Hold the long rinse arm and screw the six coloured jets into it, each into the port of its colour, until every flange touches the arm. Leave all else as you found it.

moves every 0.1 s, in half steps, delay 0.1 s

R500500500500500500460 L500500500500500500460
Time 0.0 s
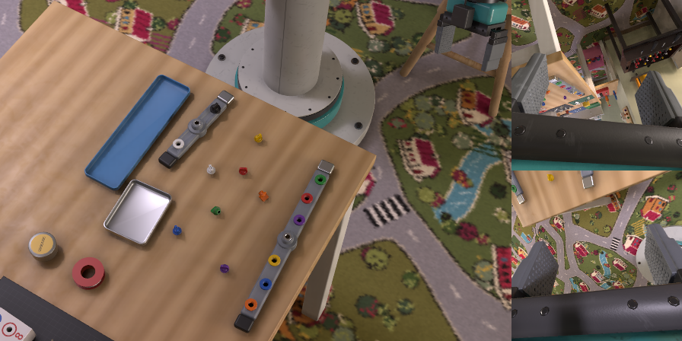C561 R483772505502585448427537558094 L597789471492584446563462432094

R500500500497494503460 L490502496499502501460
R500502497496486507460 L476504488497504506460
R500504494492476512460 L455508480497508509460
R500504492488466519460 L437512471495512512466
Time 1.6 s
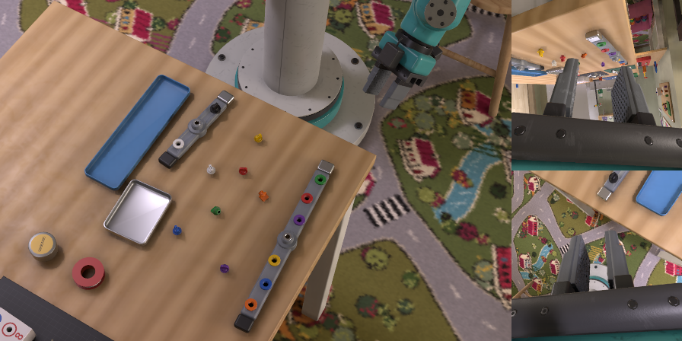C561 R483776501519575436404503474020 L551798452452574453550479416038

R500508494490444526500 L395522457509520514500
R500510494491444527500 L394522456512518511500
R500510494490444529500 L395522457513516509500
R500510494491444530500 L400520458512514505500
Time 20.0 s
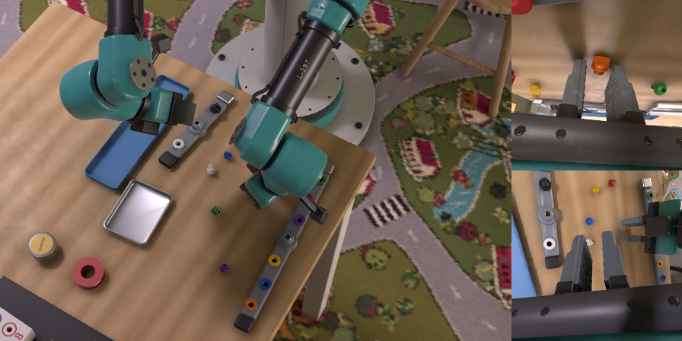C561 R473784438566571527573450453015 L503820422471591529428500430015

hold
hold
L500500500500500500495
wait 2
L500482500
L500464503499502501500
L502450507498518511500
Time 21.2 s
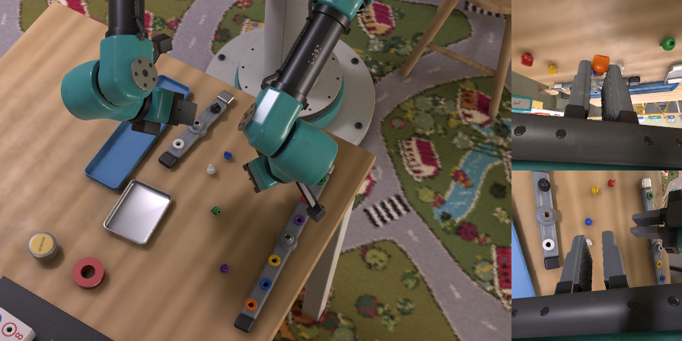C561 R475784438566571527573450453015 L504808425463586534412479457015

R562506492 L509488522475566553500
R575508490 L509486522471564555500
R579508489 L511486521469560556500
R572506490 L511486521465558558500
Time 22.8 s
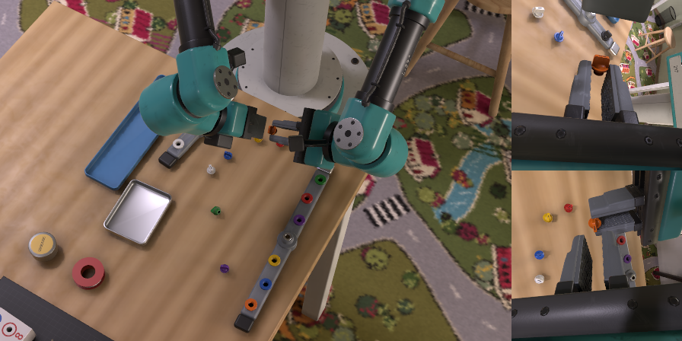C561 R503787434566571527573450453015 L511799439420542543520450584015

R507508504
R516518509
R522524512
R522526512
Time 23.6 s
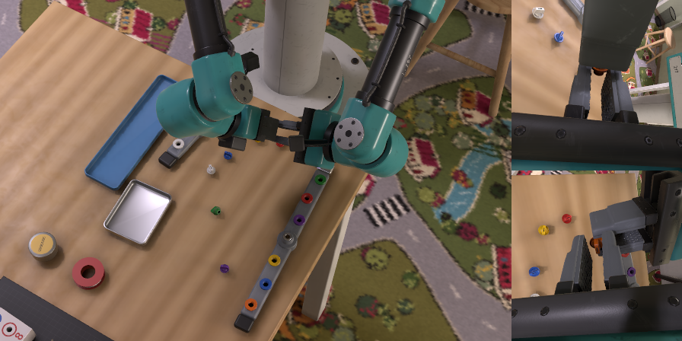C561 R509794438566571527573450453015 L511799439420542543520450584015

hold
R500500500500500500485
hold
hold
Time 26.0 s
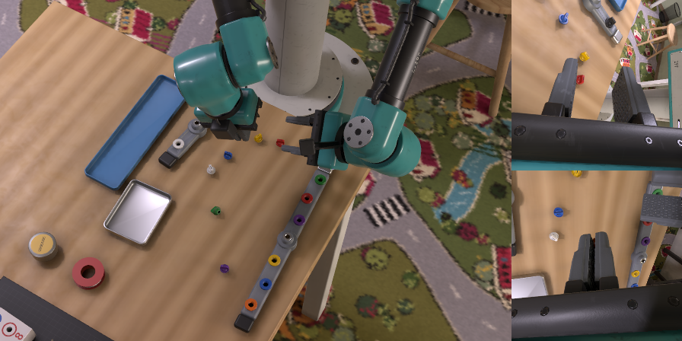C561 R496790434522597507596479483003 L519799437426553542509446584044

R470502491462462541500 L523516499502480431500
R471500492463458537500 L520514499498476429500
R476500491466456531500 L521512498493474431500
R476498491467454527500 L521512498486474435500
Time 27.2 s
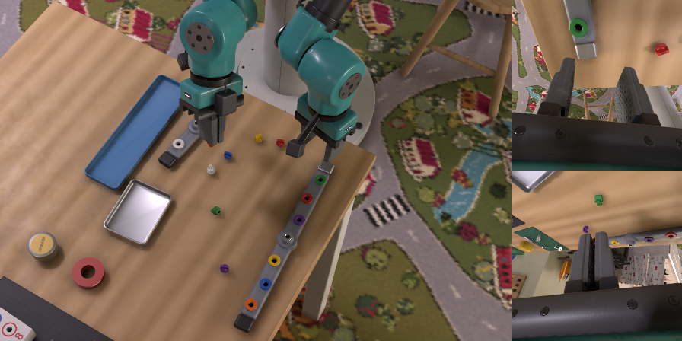C561 R483790430500588453576531557003 L532806435501599486427510567044

L511506497473484505500
L510506498476484514500
L508504500479484519500
L510504498485484522500
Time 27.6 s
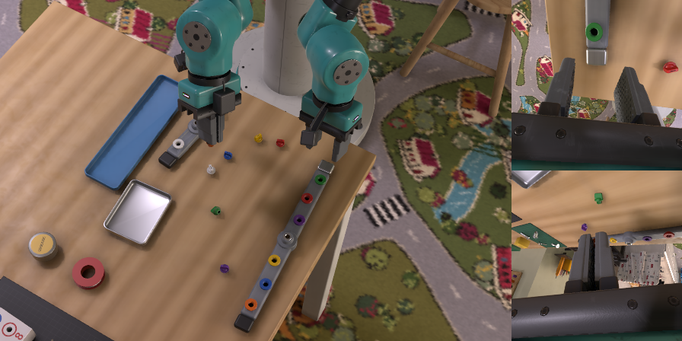C561 R483790430501588452576531557003 L534807434496595469418515555044

L507506501489486523500
L507506501495490523500
L506508500498492520500
L504512498499494513500
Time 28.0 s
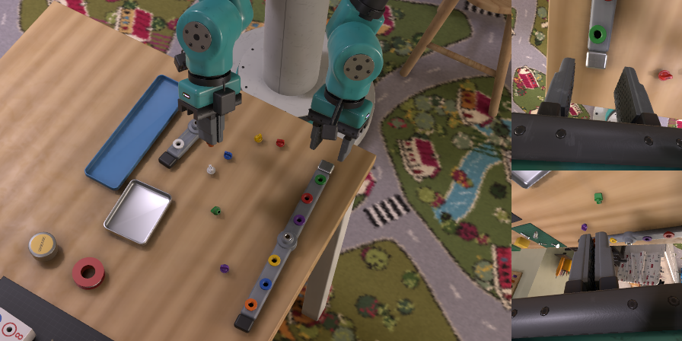C561 R483790430501588452576531557003 L535808434484592464412504548044

L504516501502496507500
L500512500502498504500
hold
hold
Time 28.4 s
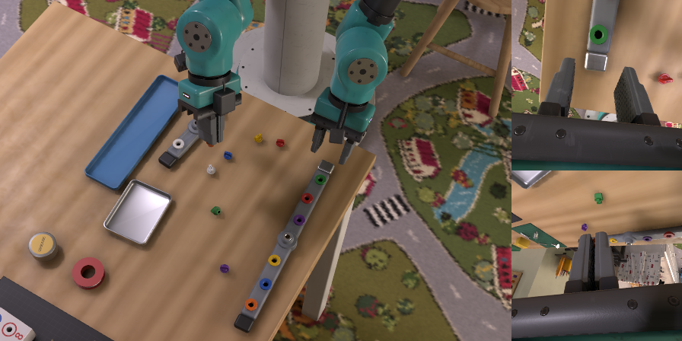C561 R483790430501588452576531557003 L536810434481591464411500546044

hold
L498510496
L494522489
L492532485
L492534485
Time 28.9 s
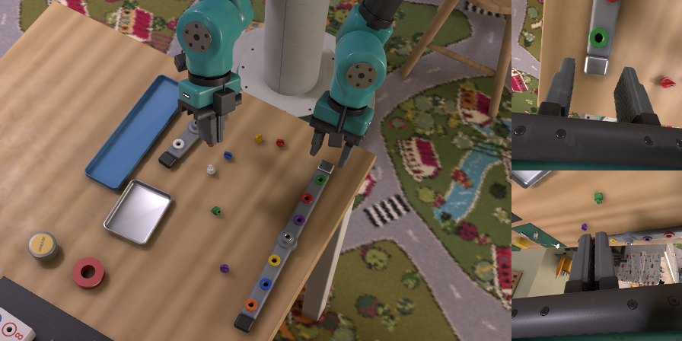C561 R483790430501588452576531557003 L535815432482591464411500546044

L492532488
L494520489
L497512494
hold
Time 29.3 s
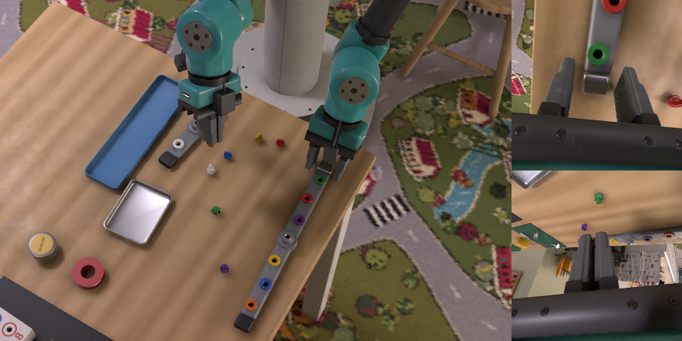C561 R483790430501588452576531557003 L533820430482591464411500546044

hold
L500500500500500500460
L500500500500500500460
L500500500500500500460
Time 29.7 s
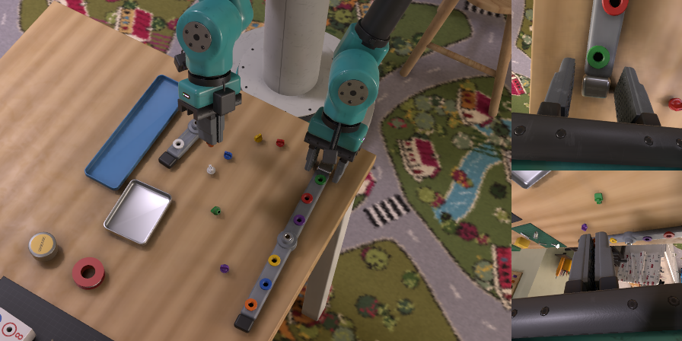C561 R483790430501588452576531557003 L533820430481591464411500546037

L500500500500500500467
hold
hold
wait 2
L500490500
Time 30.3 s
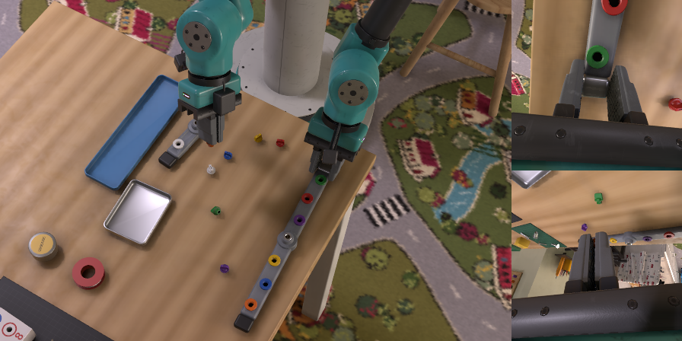C561 R483790430501588452576531557003 L533820430481591464411500546027

L500478500
L500468500
L500464500
L500464500
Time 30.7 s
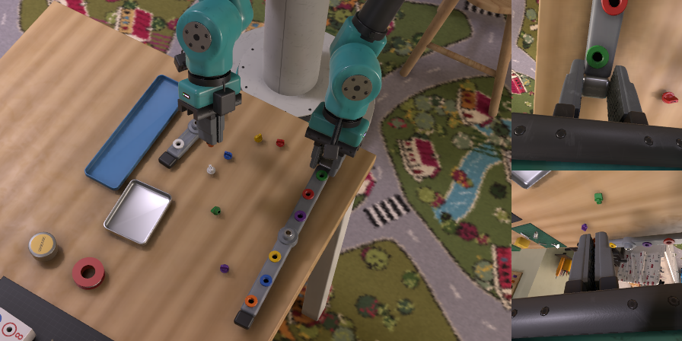C561 R483790430501588452576531557003 L534813431481592464411500546027

L500470497
L500478497
L499486499
L500492500
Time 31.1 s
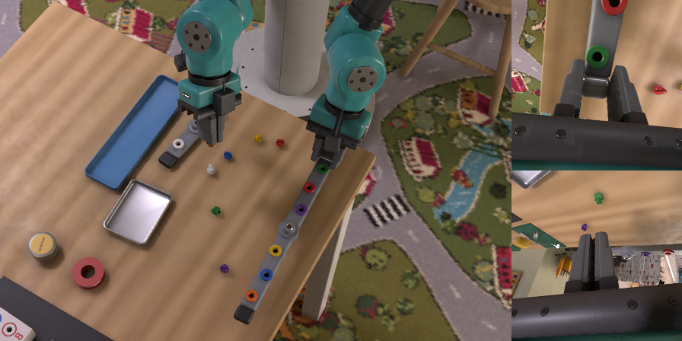C561 R483790430501588452576531557003 L533809431482592464411500546027

hold
hold
hold
R499502499502498504500 L503498500499504501500
R499504499503496506500 L504498501500510500500
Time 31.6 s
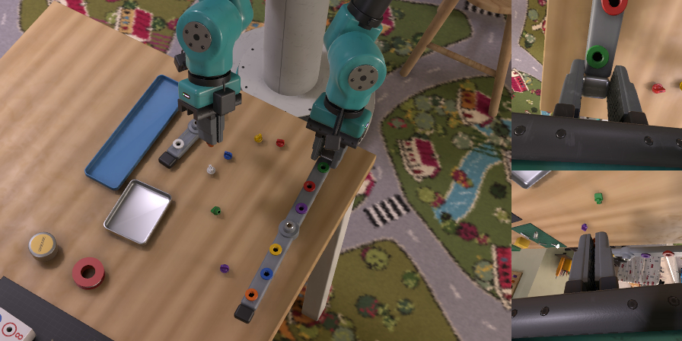C561 R483790430500588452576531558003 L534809431481592464411500546027

R497504497504496507500 L507498504500514500500
R496502496506496508500 L510498507501516499500
R497504494507494510500 L513500507501518499500
R496504496509494511500 L510498507500518500500
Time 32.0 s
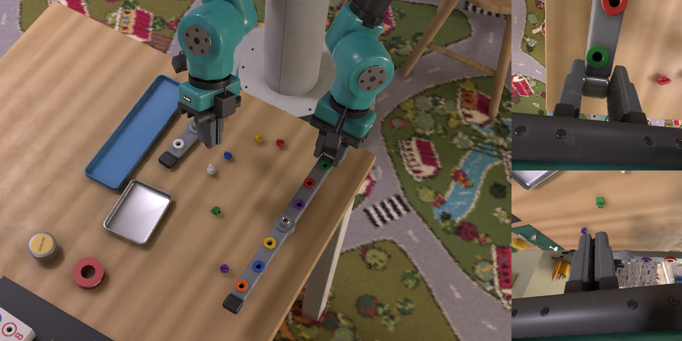C561 R482791429497590456572533561003 L536809432478592467417500556027

R496506496510492512500 L512498508497518500500
R497506494510492512500 L512498508497518500500
R496508493513490512500 L510500507499518501500
R493506493517490511500 L510500507500518500500
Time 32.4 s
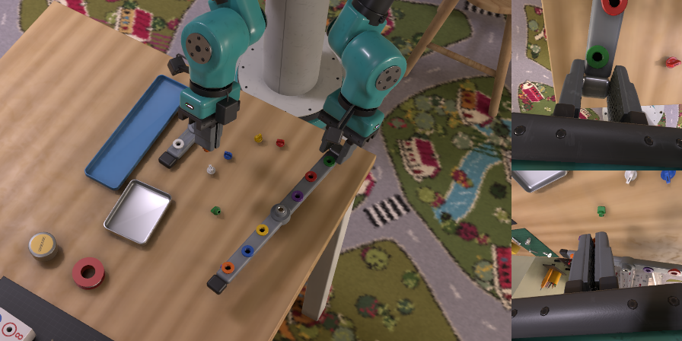C561 R481792428491592462565534568003 L538809434473592470426500567027

R493508493519488509500 L513500507500518497500
R496508493519486506500 L512498508500518497500
R496510493519486504500 L512500508501518499500
R496508493518486501500 L512500508500518500500
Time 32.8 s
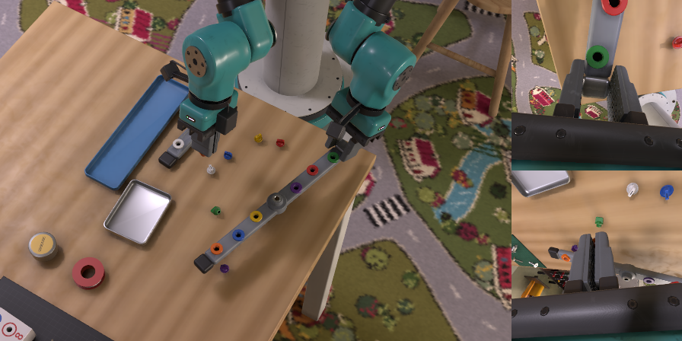C561 R480794426489596475556527579003 L540809435471592474436501577027

R497508494517486499500 L512500508499520501500
R497510494518486498500 L513498509500522503500
R497512494518486495500 L517498514500528503500
R497512494515486492500 L522500515499534501500
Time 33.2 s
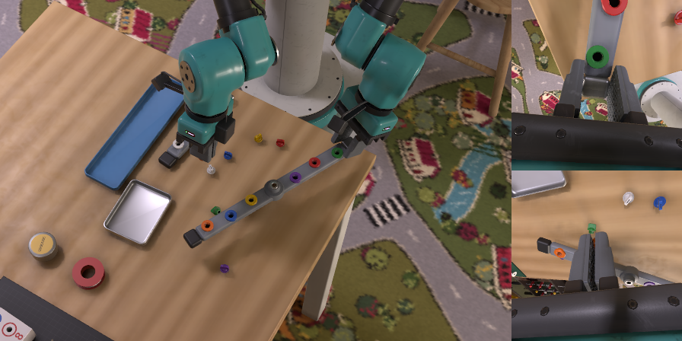C561 R479796425493599487547515587003 L543809437466592479449501586027

R497516494512488492500 L525514518500538500500
R498520496510492495500 L523528516501536501500
R500524497508494497500 L515538511500524503500
R500526500508496497500 L506542503
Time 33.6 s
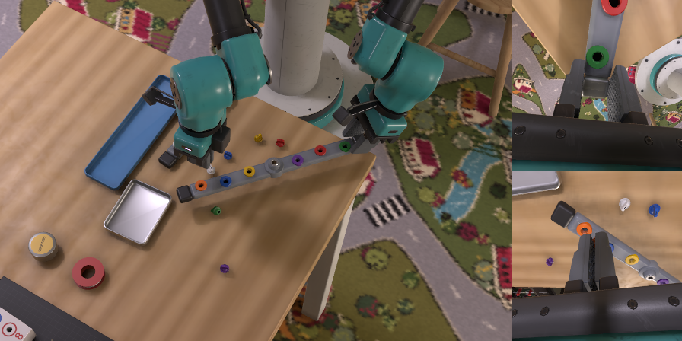C561 R479800424498600495540505591003 L548813441461592489474500596027

R499524499506496497500 L500536500
R500518500504498498500 L500524500
R499514501 L500512500500500500500
R499514501
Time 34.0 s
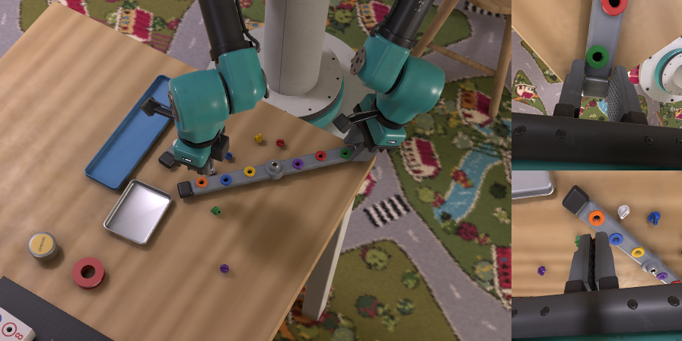C561 R479804424500600500538500592003 L549820441461591490475500597027

R500510500
hold
hold
hold
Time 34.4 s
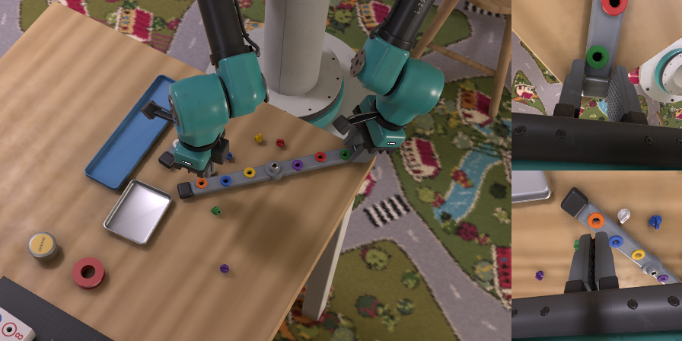C561 R479806424500600500539500592003 L548820441461591490475500597027

R497516500
R497530500
R497538500500498500500
R499532499
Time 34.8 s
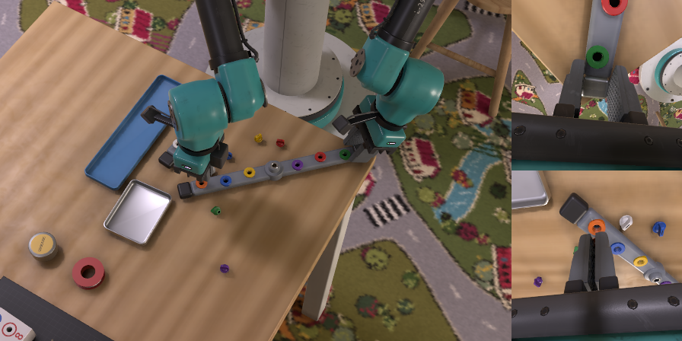C561 R478811424500600500538500593003 L549820441461592490475500597027

R500526500
R500518500500508500500
R500510500500544500500
R500504500500582500500
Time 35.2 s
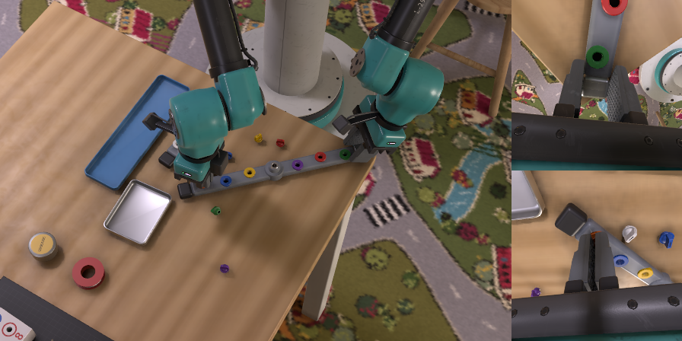C561 R478815424500600500551500586003 L548820441461592490475500597027

R500504500500602500500
R500504500500606500500
R500504500500606500500
R500504500500604500500
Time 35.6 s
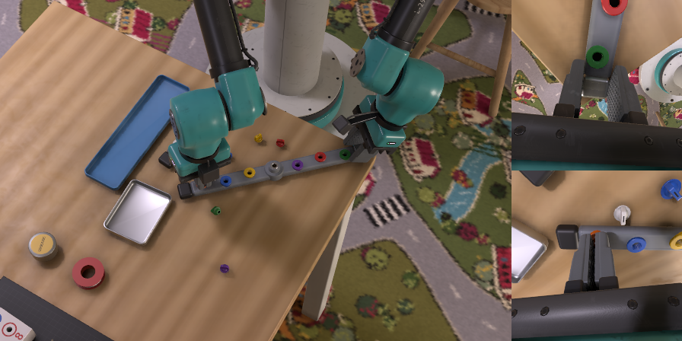C561 R478815424500600500596500526003 L548820441461591490475500597027

R500504500500606500500
R499504499500606500500
R499504499499608499500
R499504501499608499500
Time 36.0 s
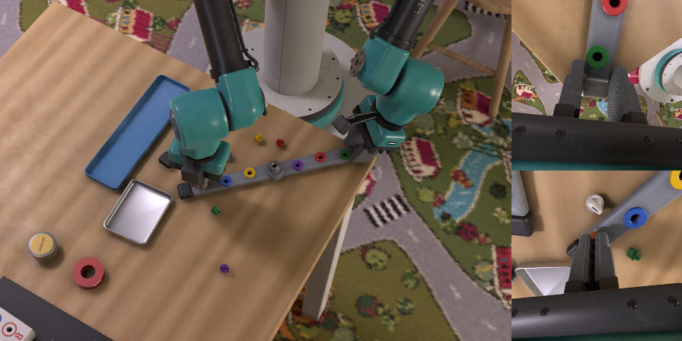C561 R478815424500600500586500450003 L548820441461591490475500597027

R499504501500608500500
R499504501500606500500
R499504499500606500500
R499504499500604500500
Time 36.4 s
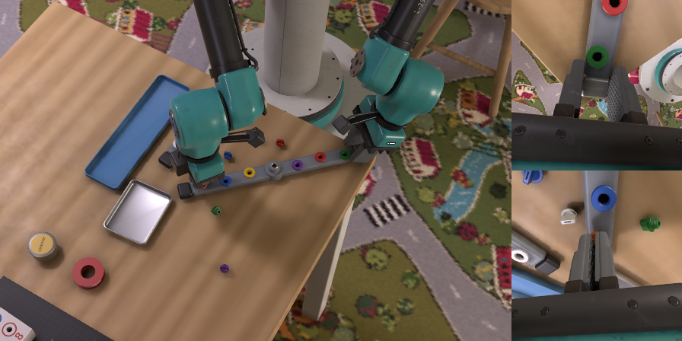C561 R478815424500600500523500403003 L548820441461591490475500597027

R499504501500604500500
R499504501500606500500
R499504501500608500500
R499504499500606500500
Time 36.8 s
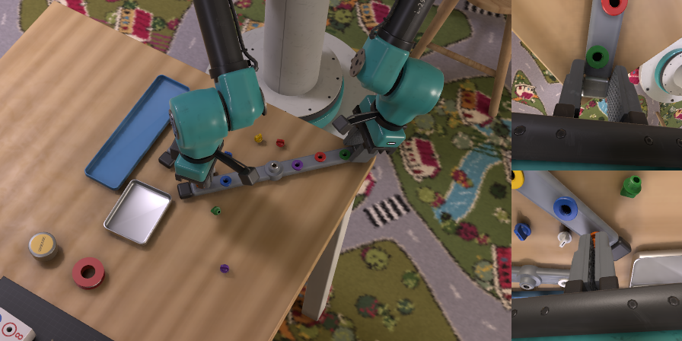C561 R478815424500600500448500415003 L548820441461591490475500597027

R499504501500598500519
R499504501500560500500
R499502499500510500500
R499498499500456500500
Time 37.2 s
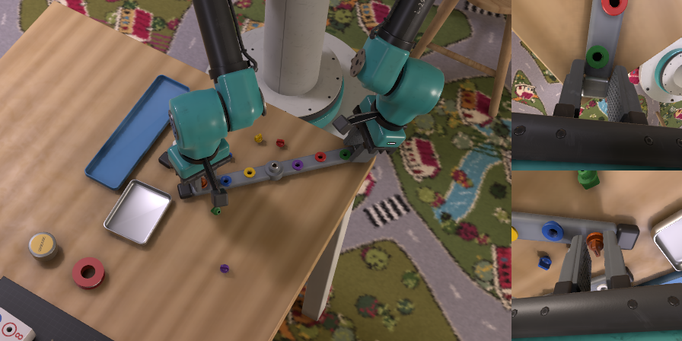C561 R478816424500600500416500445022 L549820441461591490475500597027

R500498500500414500500
R500500500500398500500
R500500500500394500500
R500500500500396500500
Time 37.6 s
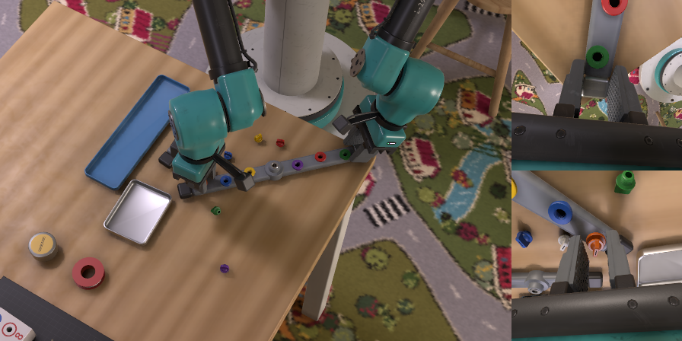C561 R478816424500600500472500404022 L549820441461591490475500597027

R500500500500394500500
R500500500500396500500
R500500500500394500500
R500500500500394500500
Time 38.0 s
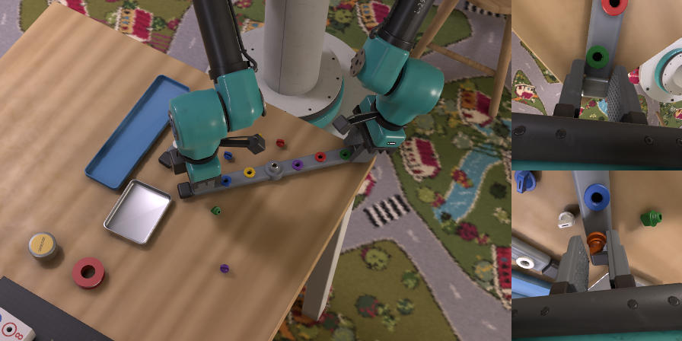C561 R478816424500600500550500413022 L549820441461592490475500597027

R500500500500396500500
R500500500500394500500
R500500500500396500500
R500500500500394500500
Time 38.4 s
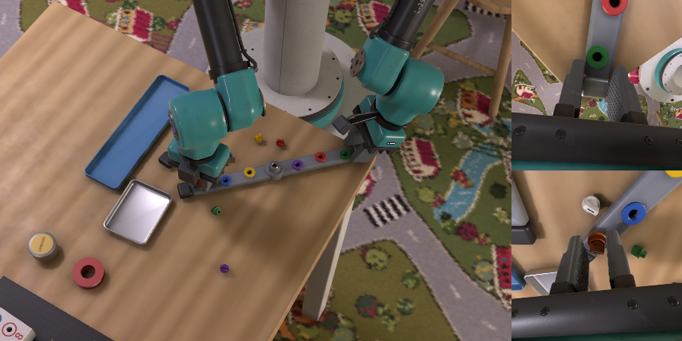C561 R478816424500600500597500475022 L549820441461592490475500597027

R500500500500396500500
R500500500500394500500
R500500500500394500500
R500500500500394500500
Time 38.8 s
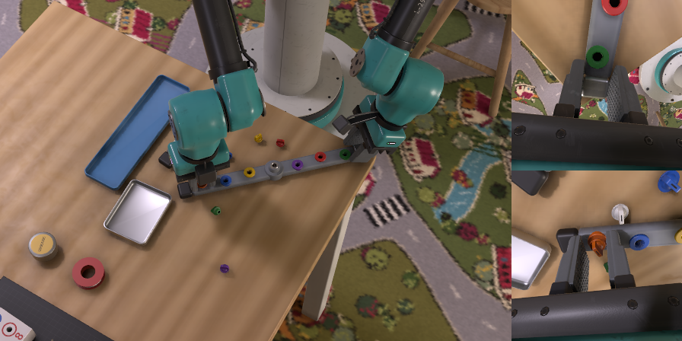C561 R478816424500600500586500552022 L549820441461592490475500597027

R500500500500396500500
R500500500499396501500
R500500500499394501500
R500498500500396500500
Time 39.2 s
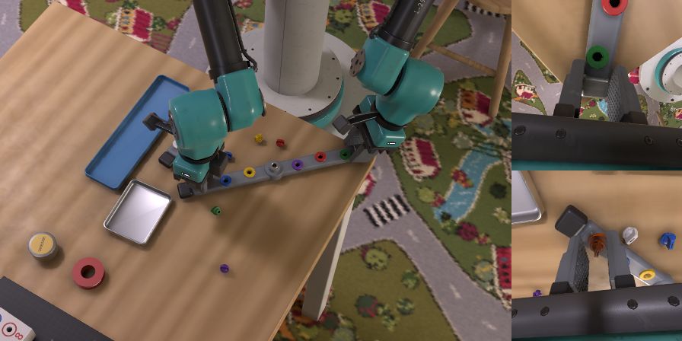C561 R478816424500600500523500597022 L549820441461592490475500597027

R500500500500394500500
R500500500500394500500
R500500500500394500500
R500500500500396500500
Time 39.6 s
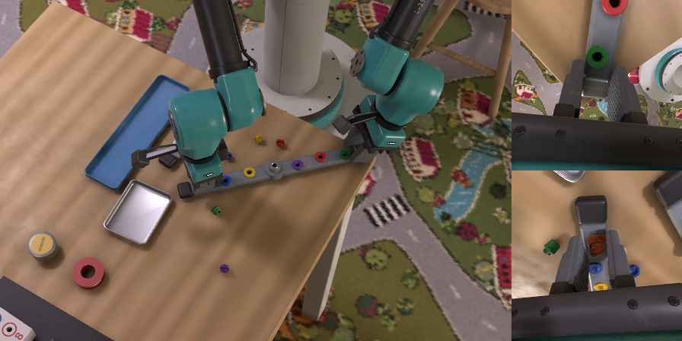C561 R478816424500600500446500584022 L549820441461592490475500597027

R500500500500396500500
R500500500500394500500
R500500500500394500500
R500500500500396500500
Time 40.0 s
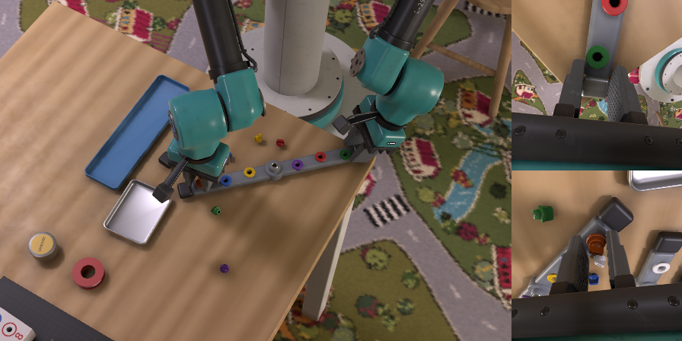C561 R478816424500600500402500521022 L549820441461592490475500597027

R500500500500426500500
R500500500500468500500
hold
hold
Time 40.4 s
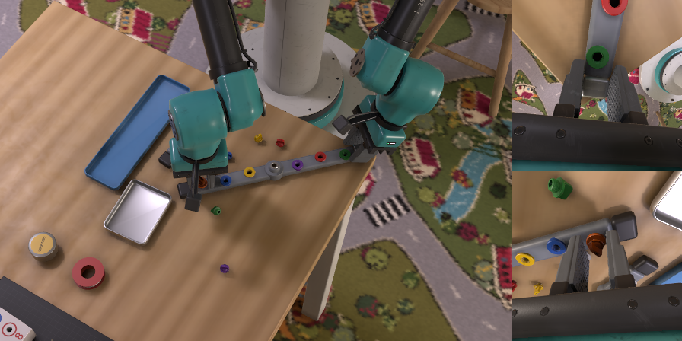C561 R478816424500600501401500487022 L549820441461592490475500597027

R500500500500500500478
hold
hold
hold
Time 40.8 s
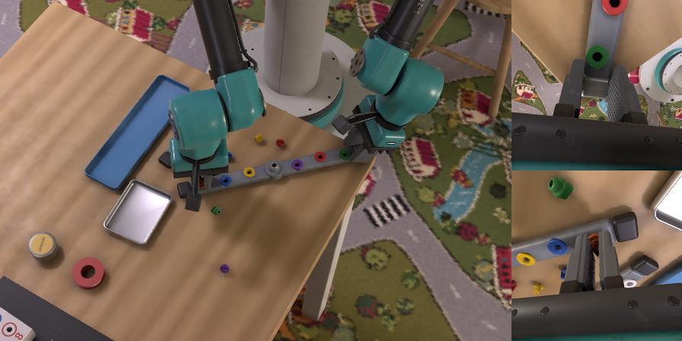C561 R478816424500600501401500487004 L548820441461592490475500597027

hold
hold
R500500500499514501500
R500500500499554501500
R500500500500590500500
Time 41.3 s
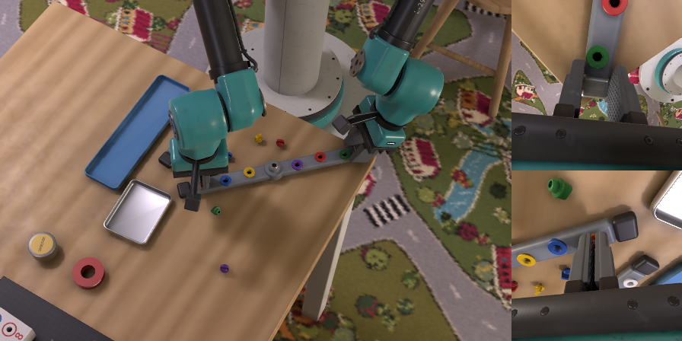C561 R478816424500600500400500497003 L548820441461592490475500597027

R499500499500602500500
R500500500500606500500
R500500500500606500500
R500500500500604500500
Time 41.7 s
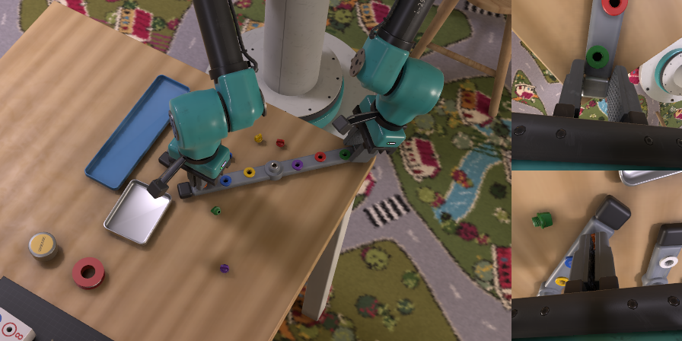C561 R478816424500600500426500568003 L549820441461592490475500597027

R500500500500604500500
R500500500500606500500
R500500500500604500500
R500500500500606500500
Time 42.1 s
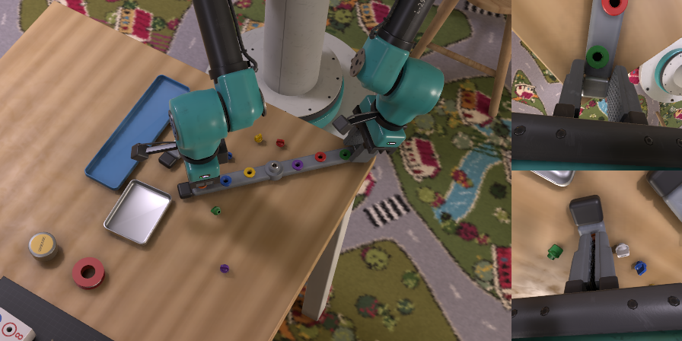C561 R478816424500600500496500600003 L549820441461592490475500597027

R500500500500608500500
R500500500500606500500
R500500500500606500500
R500500500500606500500
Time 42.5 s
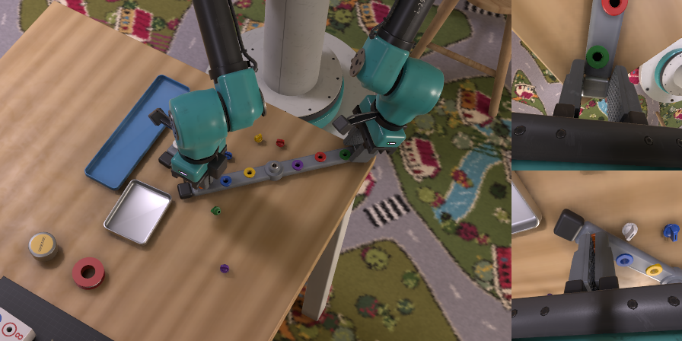C561 R478816424500600500569500572003 L549820441461592490475500597027

R500500500500604500500
R499500499500604500500
R499500499500604500500
R500500500500604500500
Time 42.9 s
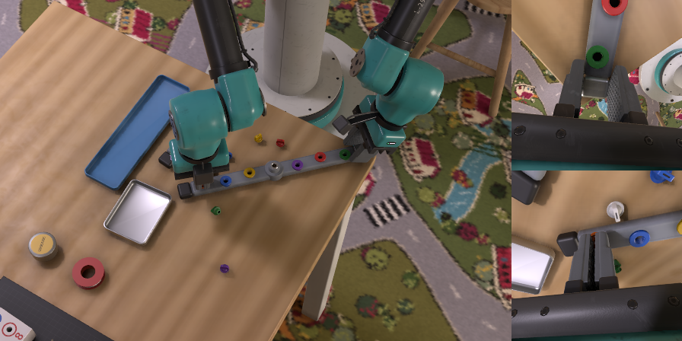C561 R478816424500600500600500492003 L548820441461591490475500597027

R500500500500606500500
R500500500500606500500
R499500499500606500500
R499500499500606500500
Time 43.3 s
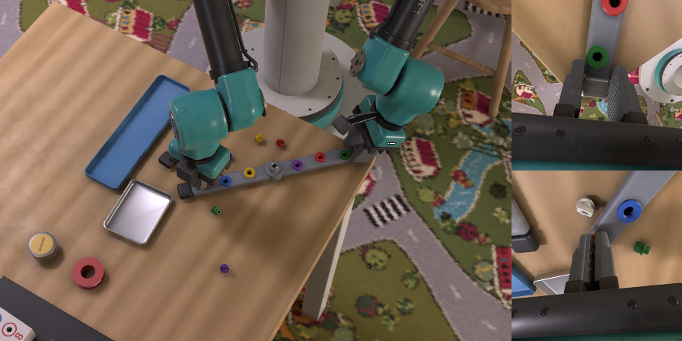C561 R478816424500600500570500429003 L548820441461591490475500597027

R497500500500604500500
R499500501500606500500
R499500499500606500500
R499500499500606500500
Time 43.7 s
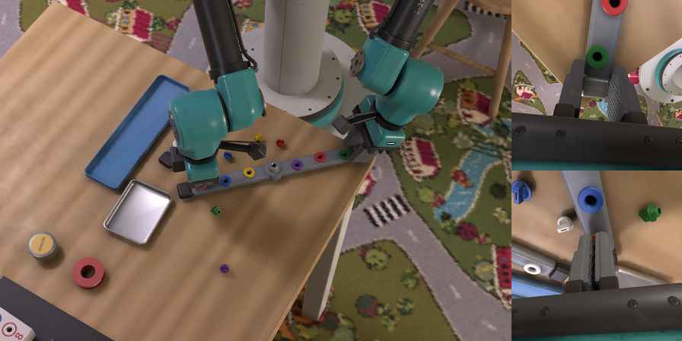C561 R478816424500600500499500400003 L548820441461591490475500597027

R499500499500606500500
R499500501500604500500
R499500501500602500519
R499500499500570500500
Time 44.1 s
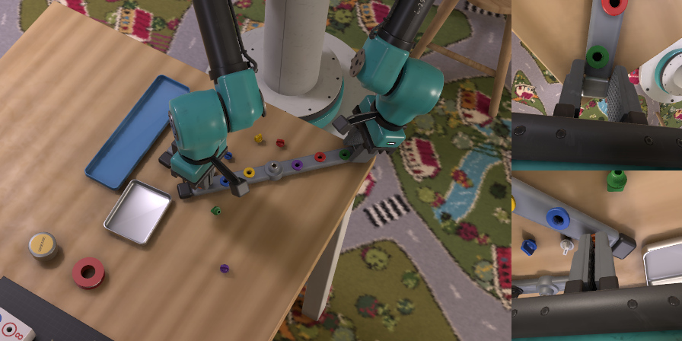C561 R478816424500600500428500431003 L548820441461591490475500597027

hold
R500502500499470501500
R501500501499422501500
R501500501500400500500
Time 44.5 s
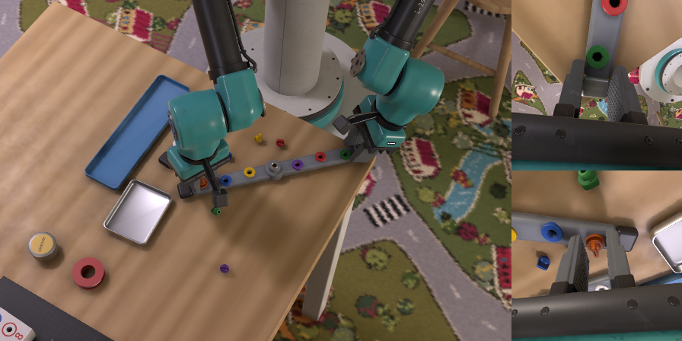C561 R478816424500600500425500433022 L549820441461591490475500597027

R500500500501394501500
R500500500501396501500
R500500500500396500500
R500500500500396500500
